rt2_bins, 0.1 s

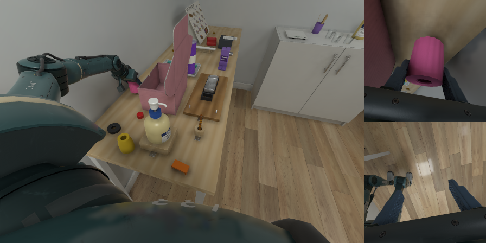R 388 -341 228, -1 0 -100, 28 -96 0, 84. L 546 690 76, 56 23 -80, -38 93 0, 57. Base. Head 35 46. Camera 95 47 534, 57 40 -72, 58 -81 0

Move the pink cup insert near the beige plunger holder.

0 128 128 128 128 128 128 61 128 125 150 128 128 125 139 128 128 128 128 128
